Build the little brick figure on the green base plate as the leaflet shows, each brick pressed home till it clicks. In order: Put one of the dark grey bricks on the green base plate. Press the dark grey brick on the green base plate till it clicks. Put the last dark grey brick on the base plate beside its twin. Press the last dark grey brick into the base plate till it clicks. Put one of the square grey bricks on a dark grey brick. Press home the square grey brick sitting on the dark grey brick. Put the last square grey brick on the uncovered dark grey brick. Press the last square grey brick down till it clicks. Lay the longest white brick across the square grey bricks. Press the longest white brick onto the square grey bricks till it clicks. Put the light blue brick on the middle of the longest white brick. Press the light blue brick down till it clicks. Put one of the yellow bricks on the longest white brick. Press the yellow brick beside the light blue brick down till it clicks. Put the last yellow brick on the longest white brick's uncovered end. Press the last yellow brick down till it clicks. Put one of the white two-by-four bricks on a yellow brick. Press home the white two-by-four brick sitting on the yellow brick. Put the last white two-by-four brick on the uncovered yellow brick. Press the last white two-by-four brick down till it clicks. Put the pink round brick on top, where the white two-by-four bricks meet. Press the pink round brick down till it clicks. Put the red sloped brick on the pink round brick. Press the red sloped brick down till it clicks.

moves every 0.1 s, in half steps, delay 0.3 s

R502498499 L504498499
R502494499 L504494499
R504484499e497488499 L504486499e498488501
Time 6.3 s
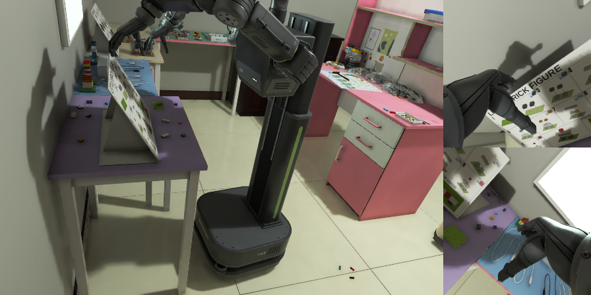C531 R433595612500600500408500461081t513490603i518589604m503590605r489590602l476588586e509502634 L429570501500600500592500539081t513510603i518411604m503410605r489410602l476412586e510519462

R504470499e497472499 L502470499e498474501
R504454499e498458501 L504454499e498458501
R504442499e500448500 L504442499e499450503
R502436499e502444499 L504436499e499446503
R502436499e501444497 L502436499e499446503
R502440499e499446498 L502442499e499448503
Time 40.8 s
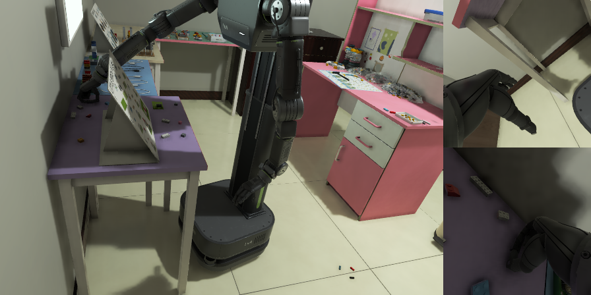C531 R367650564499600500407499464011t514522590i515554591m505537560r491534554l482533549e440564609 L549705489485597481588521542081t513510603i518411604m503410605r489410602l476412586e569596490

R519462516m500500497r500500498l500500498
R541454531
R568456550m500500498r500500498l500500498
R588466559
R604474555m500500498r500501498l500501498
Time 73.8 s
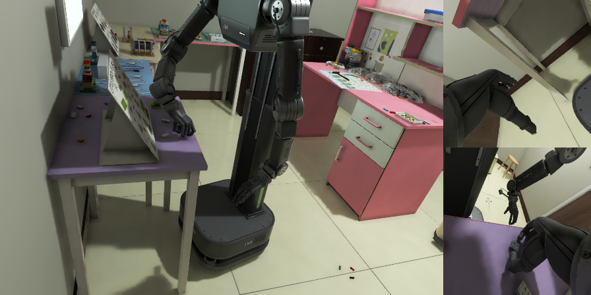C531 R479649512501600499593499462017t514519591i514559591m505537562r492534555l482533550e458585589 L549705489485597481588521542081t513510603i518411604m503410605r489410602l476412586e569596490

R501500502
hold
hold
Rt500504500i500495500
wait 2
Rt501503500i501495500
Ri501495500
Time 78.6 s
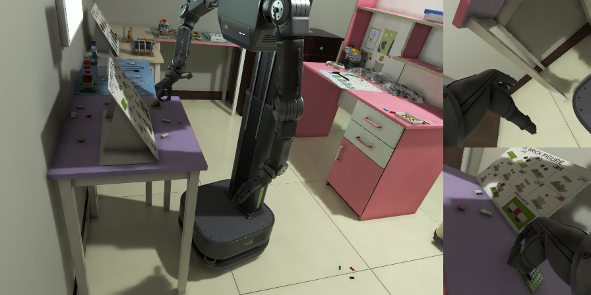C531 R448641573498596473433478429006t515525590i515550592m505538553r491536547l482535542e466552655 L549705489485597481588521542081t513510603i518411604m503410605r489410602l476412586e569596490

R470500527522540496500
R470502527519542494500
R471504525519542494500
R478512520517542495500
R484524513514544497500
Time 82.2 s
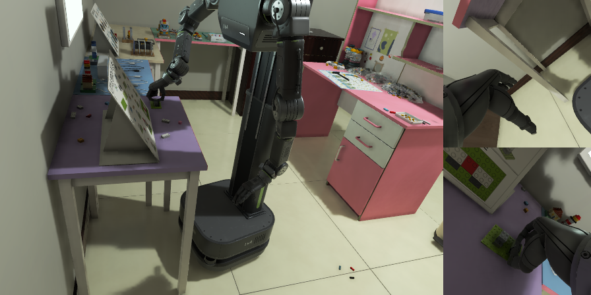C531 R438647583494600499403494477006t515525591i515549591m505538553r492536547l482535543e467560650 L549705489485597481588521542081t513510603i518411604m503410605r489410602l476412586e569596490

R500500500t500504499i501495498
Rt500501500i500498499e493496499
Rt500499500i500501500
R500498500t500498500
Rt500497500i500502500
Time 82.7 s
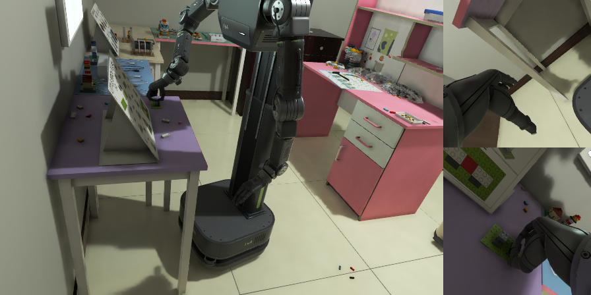C531 R438647583494600500403494477006t515525590i515550592m505538553r492536547l482535543e466560650 L549705489485597481588521542081t513510603i518411604m503410605r489410602l476412586e569596490

R502494499t500497500i500502500
R502482499501500497500t499495501i499507500m500500501r500499501l500500501
R506472500500500494500t499497500i499507500m500499505
R521474504501500491500m500500505r500498505l500499503
R536486509501500491500m500500505r500499503l501497504
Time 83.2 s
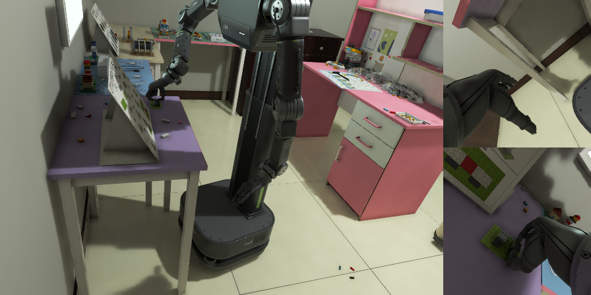C531 R438646583494600500403495477013t514521591i515554592m505538553r492536547l482535543e466559650 L549705489485597481588521542081t513510603i518411604m503410605r489410602l476412586e569596490

R532502509501500493500i500501500m500500505r500499503l501498505
R519514505r500499504l500500503
R507522501l500500502
R503526501r500500503
R503526501l500500501
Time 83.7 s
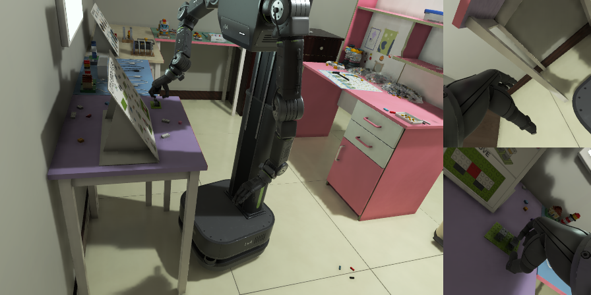C531 R443644585500600500403500477017t513519590i514559592m505537561r492534552l482533548e465556652 L549705489485597481588521542081t513510603i518411604m503410605r489410602l476412586e569596490

R503530503l500500501
R505530502
R508530503i499502505
R510524503i499502507
R512516502i499502508
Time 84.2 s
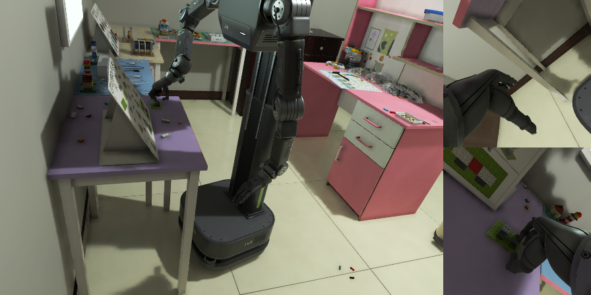C531 R442646585498600500403498477016t513519590i515558587m505537562r492534555l482533550e466558651 L549705489485597481588522542081t513510603i518411604m503410605r489410602l476412586e569596490

R511508500i498502509
R509498501i498502509
R506488500i499501508
R506482500
R504486500
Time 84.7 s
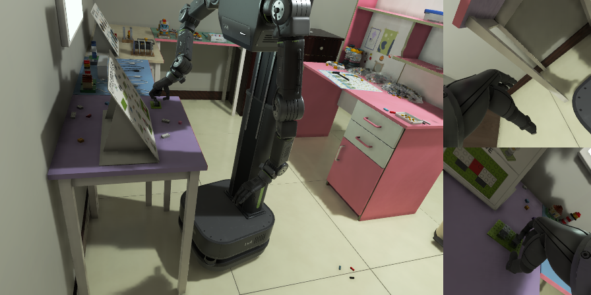C531 R443645585498600500403498477017t513519590i514560591m505537562r492534555l482533550e466557652 L549705489485597481588521542081t513510603i518411604m503410605r489410602l476412586e569596490

hold
R500494500i501498497
Ri501498495
hold
hold
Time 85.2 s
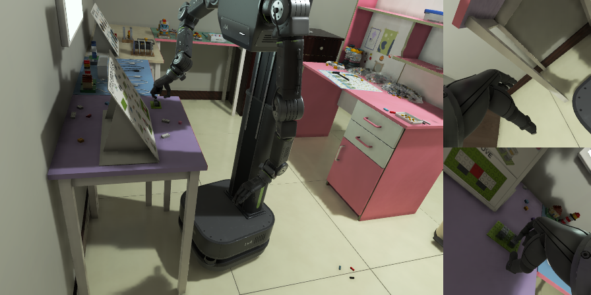C531 R444642585500600500403500477017t513519590i513561596m505537562r492534555l482533550e466555652 L549705489485597481588521542081t513510603i518411604m503410605r489410602l476412586e569596489

R501472487500494500500t500496500i499505499
R501444471500488500500t499490501i498510500
R500420446500478500500t499487505i498513505
R501412426500470500500i499510504
R499410412500464500500i500505503
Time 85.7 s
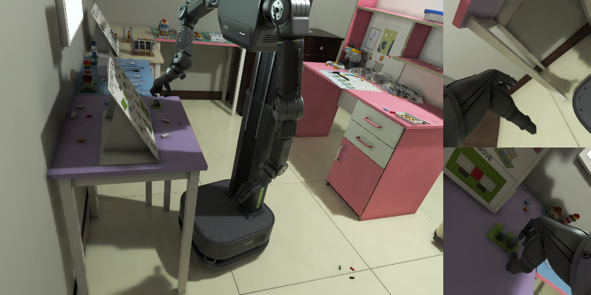C531 R444640584500600500403500475020t513517590i514562591m505537562r492534555l482533550e466555652 L549705489485597481588521542081t513510603i518411604m503410605r489410602l476412586e569596489

R501410405500460500500
R500410403498458501500
R501412400498456501500e461514462
R499414401498456501500
R498414399500454500500
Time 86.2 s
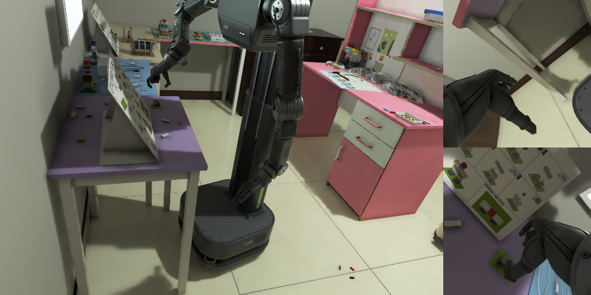C531 R444619565500600500413500451038t512505595i513574596m505537562r492534555l482533550e460554649 L549705489485597481588521542081t513510603i518411604m503410605r489410602l476412586e569596490

R496416400500454500500
R496416398499454498500
R496414398497454499500
R496412400498456501500e436496411
R501410405498456501500e426466411
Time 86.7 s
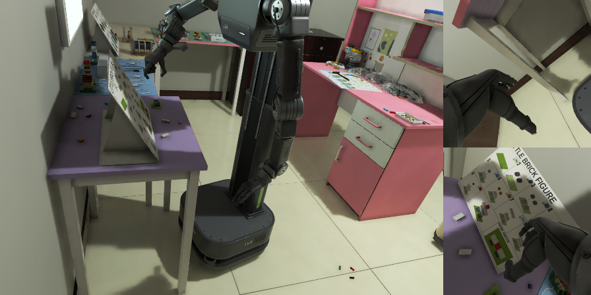C531 R443601544500600500434500425038t512505595i513574596m505537562r492534555l482533550e450558637 L549705489485597481588521542081t513510603i518411604m503410605r489410602l476412586e569596490

R501408411500456500500e423438415
R499420427500458500500e436432431
R496434441500464500500e455444447
R497460465499476498500
hold
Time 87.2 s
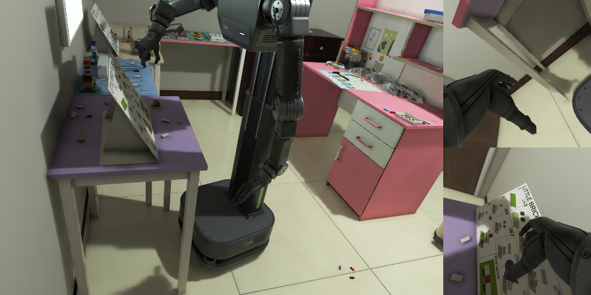C531 R443583524500600500462500407038t512505595i513574596m505537562r492534555l482533550e435551618 L549705489485597481588521542081t513510603i518411604m503410605r489410602l476412586e569596490

hold
R501498502
R501498502498500501500
hold
hold
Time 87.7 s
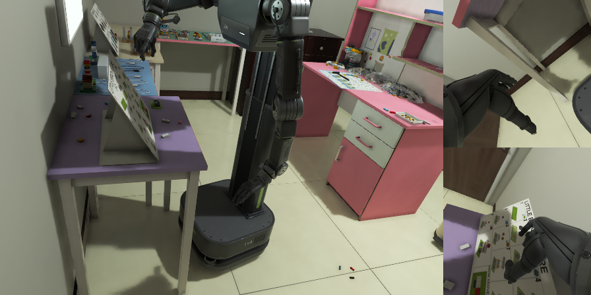C531 R442578519501600500472500404038t512505595i513574596m505537562r492534555l482533550e432547614 L549705489485597481588521542081t513510603i518411604m503410605r489410602l476412586e569596490

B504499500
B515496501
B529493502
B539491502
B540490501
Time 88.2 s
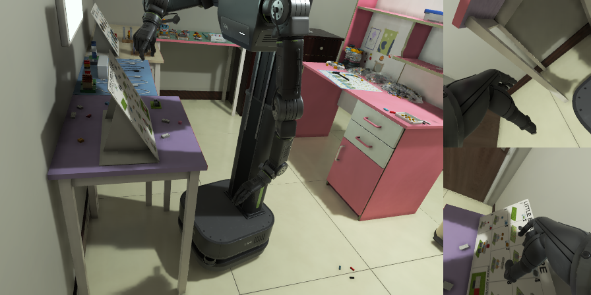C531 R441577519500600499472499404038t512505595i513574596m505537562r492534555l482533550e430547613 L547705488485597481588522542081t513510603i518411604m503410605r489410602l476412586e566596489

B533492501
B519495501
hold
hold
R512496502501500502500
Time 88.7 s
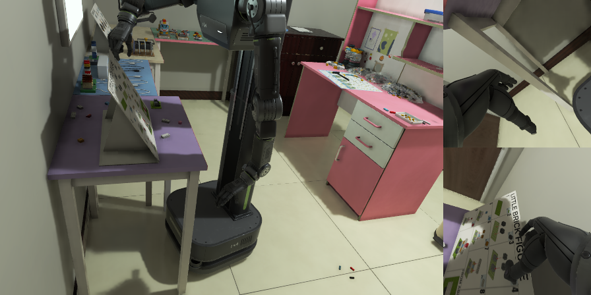C531 R420578512501600500473500404038t512505595i513574596m505537562r492534555l482533550e412547608 L529705483486597481588520543081t513510603i518411604m503410605r489410602l476412586e549596484

R499502496
hold
hold
hold
hold
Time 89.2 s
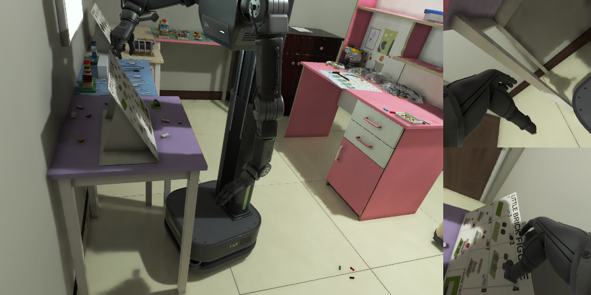C531 R423578513500600500473500404038t512505595i513574596m505537562r492534555l482533550e412547608 L530705483486597481588521543081t513510603i518411604m503410605r489410602l476412586e550596485

hold
hold
hold
R478500509501490504500
R457498515501478508500
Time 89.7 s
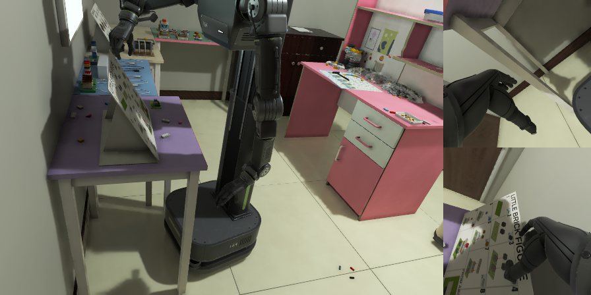C531 R423578513500600500473500404038t512505595i513574596m505537562r492534555l482533550e412547608 L530705483486597481588521543081t513510603i518411604m503410605r489410602l476412586e550596484

R438488523501468513500
R431482528502462514500
R429482533502460514500
R430492539500458515500
R428504546500458515500
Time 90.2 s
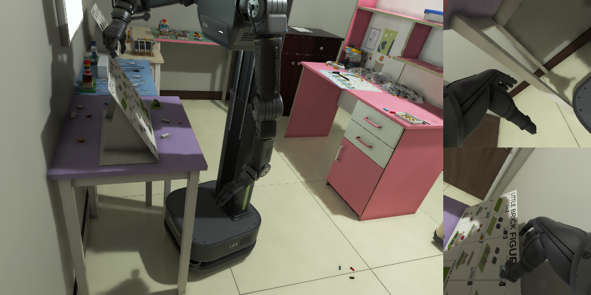C531 R414577516494600501488500401038t512505595i513574596m505537562r492534555l482533550e413544612 L530705483486597481588521543081t513510603i518411604m503410605r489410602l476412586e550596485

R428518551498458516500
R425536556498460516500
R424552557497464519500
R425570554496470521500
R429584548494478522500
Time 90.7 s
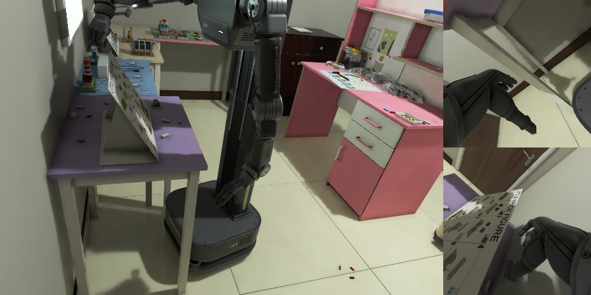C531 R397578525484599496519500402038t512505595i513574596m505537562r492534555l482533550e415540621 L530705483486597481588521543081t513510603i518411604m503410605r489410602l476412586e550596485

R437594541494486522500
R442602534494494522500
R448608525494498522500
R451612518494502522500e510542487
R455614505493504520500e504546473
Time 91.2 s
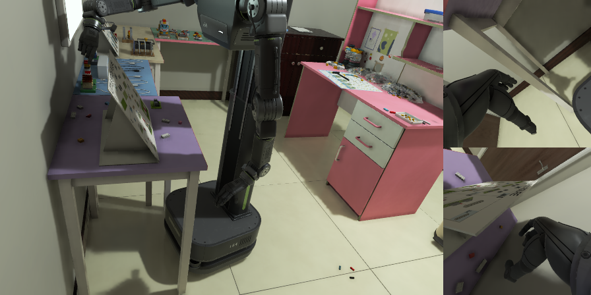C531 R381596534471595488534499406038t512505595i513574596m505537562r492534555l482533550e419545625 L530705483486597481588521543081t513510603i518411604m503410605r489410602l476412586e550596484

R457614494493504520500
R463614478494504522500
R465612467494506522500
R470612458494508522500
R474608457495506519500
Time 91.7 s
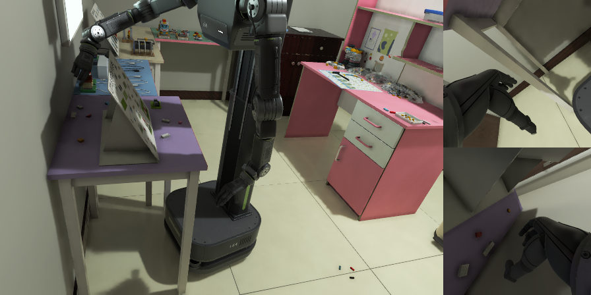C531 R370621535458589484533499406038t512505595i513574596m505537562r492534555l482533550e421556619 L530705483486597481588521543081t513510603i518411604m503410605r489410602l476412586e550596484

R483596464495504519500
R490576476495504515500
R499548487
R502522495500502504500
hold
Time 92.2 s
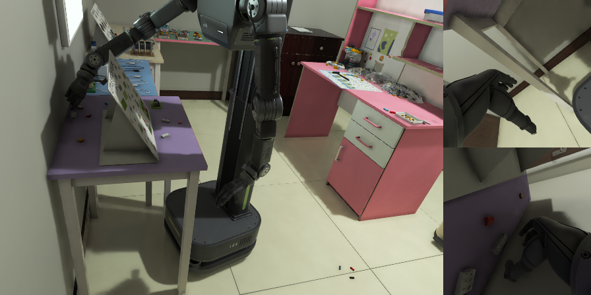C531 R364642528446582482529499404038t512505595i513574596m505537562r492534555l482533550e425571604 L530705483486597481588521543081t513510603i518411604m503410605r489410602l476412586e550596484

hold
hold
hold
hold
hold
R502496499
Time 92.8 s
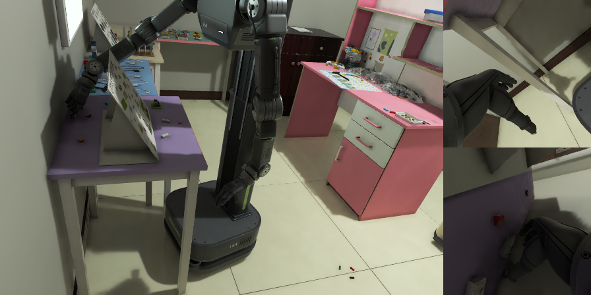C531 R364645527444581483529499404038t512505595i513574596m505537562r492534555l482533550e426573602 L530705483486597481588521543081t513510603i518411604m503410605r489410602l476412586e550596485

hold
hold
R503498501
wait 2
R502502499498498501500t500502497i500498497
R502506499t500505500i500495500
R502512499t500501498i500499498
R503518501
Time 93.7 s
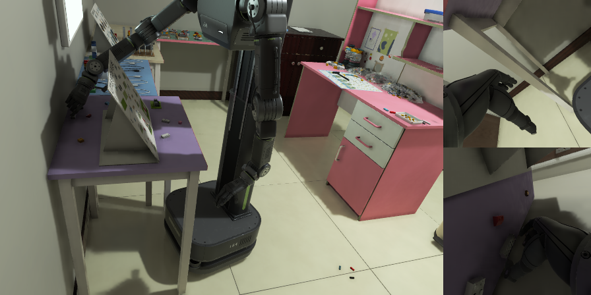C531 R364645527444581482529499404037t512506595i513573595m505537562r492534555l482533550e426573602 L530705483486597481588521543081t513510603i518411604m503410605r489410602l476412586e550596485

R503518501
R501516502
R500510500
hold
R502504499t501500500
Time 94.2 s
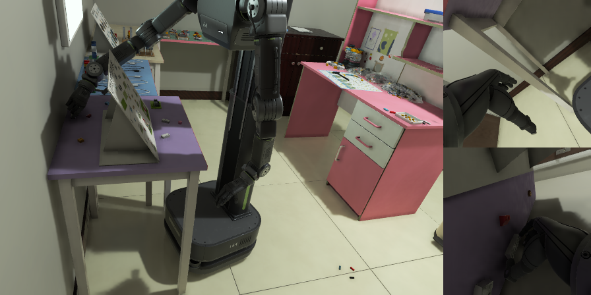C531 R364648527444581481529498404035t513507593i513572594m505537562r492534555l482533550e428575599 L530705483486597481588521543081t513510603i518411604m503410605r489410602l476412586e550596485

Rt502500500
hold
hold
Rt502506499i501495498
hold
R502500499i500495498
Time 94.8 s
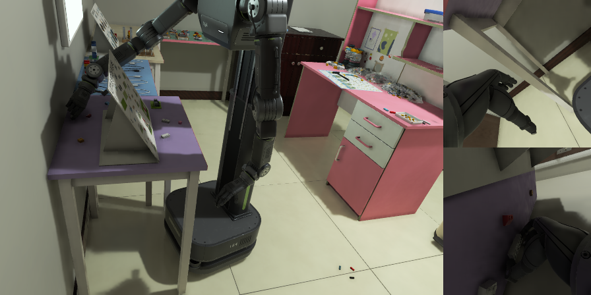C531 R364649527444581482529499404035t512507592i513572593m505537562r492534555l482533550e428575598 L530705483486597481588521543081t513510603i518411604m503410605r489410602l476412586e550596485

Rt501499501i500501500
Rt501502501i500498500r500500499
Rt501504500i500496499m500500497r500500497l501500498
hold
Rt501506499i500495499
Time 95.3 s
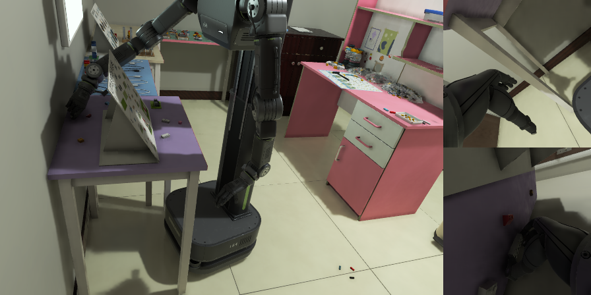C531 R364649527444581482529499404030t512510591i513569592m505537562r492534555l482533550e428576598 L530705483486597481588521543081t513510603i518411604m503410605r489410602l476412586e550596485

R503498501m500500497r500500498l501500498
R503492501t502507499i501494499r500500498
R503484501m500500497r500500498l501500498
R504478500t501506499m500500498r500500498l500500498
R510474503
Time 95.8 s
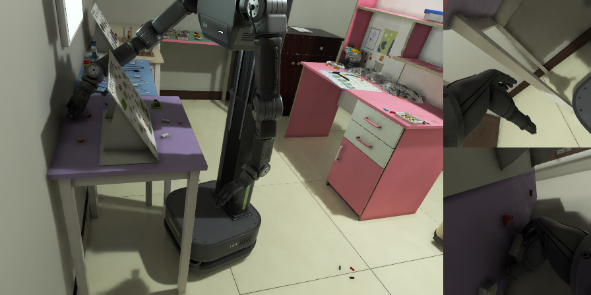C531 R364649527444581482529499404029t512511591i513567591m505537557r492534551l483533547e428575598 L530705483486597481588521543081t513510603i518411604m503410605r489410602l476412586e550596484

R512474504m500500498r500501498l500500498e488478529
R512478504
hold
Rt500505499m500501498r500501499l500501499
hold
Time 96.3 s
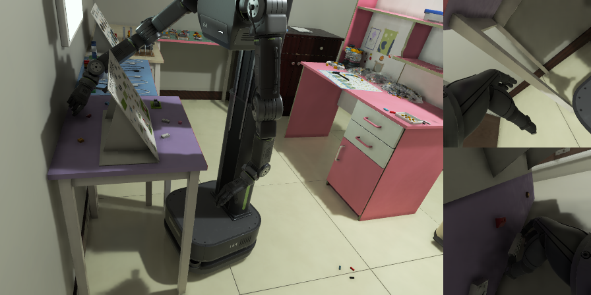C531 R366645528444581482529499404028t513512591i513567591m505537554r492534549l482533544e426572603 L530705483486597481588521543081t513510603i518411604m503410605r489410602l476412586e550596485

hold
R513480516500490500500
R527466534500482500500t499505499r499501499l500501500
R548466560500482500500
R565478582500488500500
R575488595500490500500
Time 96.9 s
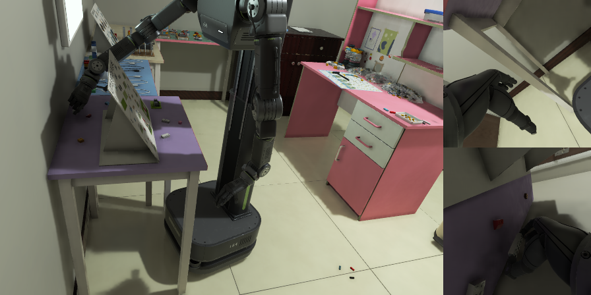C531 R367643529445581480532499405029t513512591i513568591m505538552r492535548l482534543e426570608 L530705483486597481588521543081t513510603i518411604m503410605r489410602l476412586e550596485

R577490601500490500500
R576490603500486500500
R576488603502484499500e545456592
R581486599e543446586
R587482592500498500500e544436582
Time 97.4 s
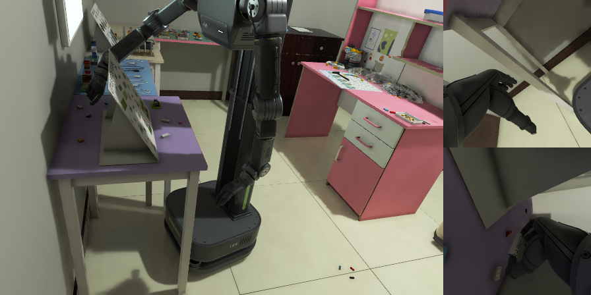C531 R380639547446581475541499409028t512512591i513568591m505538552r491536547l482534543e434564629 L530705483486597481588521543081t513510603i518411604m503410605r489410602l476412586e550596485

R594480585500510500500
R602480576500520500500
R608484564502528499500
R616492553502530499500
R622500540502530499500
